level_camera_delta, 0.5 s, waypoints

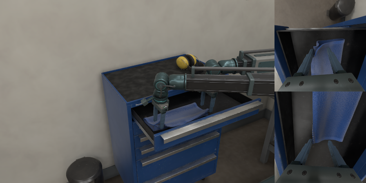R 330 670 1047, -1 99 14, -48 -13 87, 55. L 63 670 926, -7 99 12, -47 -14 87, 47. Camera 1568, -3 47 88, 100 6 0

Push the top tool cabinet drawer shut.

R502485493527493501499 L504485494526500512508
